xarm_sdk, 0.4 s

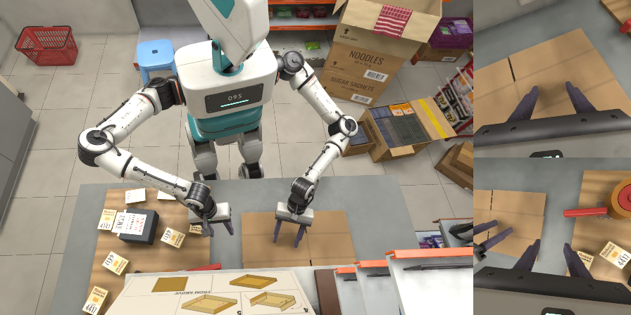R 515 -157 139, 24 17 -96, -24 -94 -23, 60. L 597 72 37, 46 -26 -85, -49 -87 0, 71. Base. Camera 733 -180 1124, -44 14 -89, 29 96 1
right.set_servo_cartesian([514.6, -157.4, 139.2, -166.7, -10.6, -16.6])
right.set_gripper_position(397)
left.set_servo_cartesian([597.3, 72.2, 36.6, 180.0, -31.7, -29.4])
left.set_gripper_position(468)
base.move(0.0, 0.0, 0.0)

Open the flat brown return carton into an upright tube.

right.set_servo_cartesian([525.9, -139.9, 96.6, -161.8, -3.7, -12.5])
left.set_servo_cartesian([593.1, 66.8, 18.0, 180.1, -31.9, -29.2])
base.move(-0.3, 0.0, 0.0)
